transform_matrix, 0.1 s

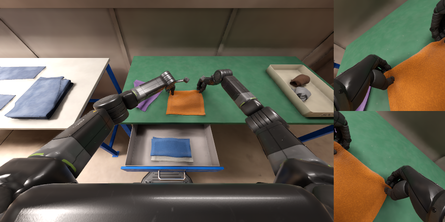R 650 -238 839, -7 12 -99, 97 22 -4, 6, tips 16 37 123, 21 59 125, 4 58 125, -13 59 121, -27 61 109. L 631 -41 838, -3 -12 -99, -100 -1 3, 11, tips 16 -37 123, 21 -62 125, 4 -62 125, -13 -62 122, -27 -64 109. Base. Head 0 54. Camera 73 -2 1415, 57 0 -82, 0 -100 0
right matrix: -0.217 0.974 -0.065 0.650 0.967 0.223 0.121 -0.238 0.132 -0.037 -0.991 0.839; gripper: 0.006; thumb: 0.016 0.037 0.123; index: 0.021 0.059 0.125; middle: 0.004 0.058 0.125; ring: -0.013 0.059 0.121; little: -0.027 0.061 0.109
left matrix: 0.012 -0.999 -0.033 0.631 -0.992 -0.007 -0.123 -0.041 0.122 0.034 -0.992 0.838; gripper: 0.011; thumb: 0.016 -0.037 0.123; index: 0.021 -0.062 0.125; middle: 0.004 -0.062 0.125; ring: -0.013 -0.062 0.122; little: -0.027 -0.064 0.109
base: 0.000 0.000 0.000
head: 0.000 0.948

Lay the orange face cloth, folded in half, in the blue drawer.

right matrix: -0.216 0.974 -0.066 0.654 0.967 0.223 0.120 -0.237 0.132 -0.037 -0.991 0.839; gripper: 0.022; thumb: 0.014 0.028 0.125; index: 0.021 0.064 0.125; middle: 0.004 0.066 0.126; ring: -0.013 0.063 0.121; little: -0.027 0.066 0.109
left matrix: 0.011 -0.999 -0.033 0.636 -0.992 -0.007 -0.122 -0.042 0.122 0.034 -0.992 0.837; gripper: 0.032; thumb: 0.014 -0.020 0.125; index: 0.021 -0.068 0.125; middle: 0.004 -0.068 0.125; ring: -0.013 -0.068 0.122; little: -0.027 -0.069 0.109
